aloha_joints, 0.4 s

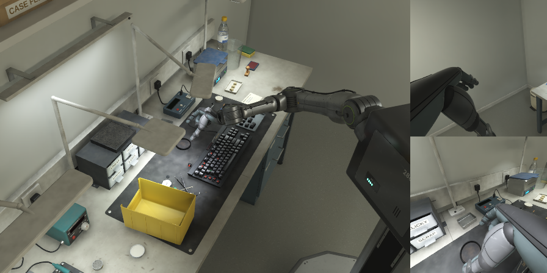R joints -1 60 109 11 -82 126, 554 -707 94, 63 -8 -78, -12 -99 1, 68, tips 18 -3 148, 17 114 150, 7 52 87, -12 48 75, -26 47 66. L joints 35 136 139 91 -65 103, 430 406 555, 41 -6 -91, -73 -62 -29, 114, tips 18 13 147, 25 -124 148, 5 -124 149, -15 -125 145, -33 -123 122. Torso joints 718. Camera 960 578 1289, -26 -69 -68, -95 31 4
[0.615, 2.382, 2.432, 1.587, -1.128, 1.789, 1.00, 0.018, 0.013, 0.147, 0.025, -0.124, 0.148, 0.005, -0.124, 0.149, -0.015, -0.125, 0.145, -0.033, -0.123, 0.122, -0.016, 1.047, 1.897, 0.198, -1.436, 2.205, 0.60, 0.018, -0.003, 0.148, 0.017, 0.114, 0.150, 0.007, 0.052, 0.087, -0.012, 0.048, 0.075, -0.026, 0.047, 0.066, 0.718]

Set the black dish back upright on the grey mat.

[0.611, 2.385, 2.431, 1.587, -1.125, 1.790, 1.00, 0.018, 0.013, 0.147, 0.025, -0.124, 0.148, 0.005, -0.124, 0.149, -0.015, -0.125, 0.145, -0.033, -0.123, 0.122, -0.055, 1.128, 1.960, 0.262, -1.458, 2.263, 0.60, 0.018, -0.003, 0.148, 0.017, 0.114, 0.150, 0.007, 0.052, 0.088, -0.012, 0.048, 0.078, -0.026, 0.047, 0.069, 0.718]
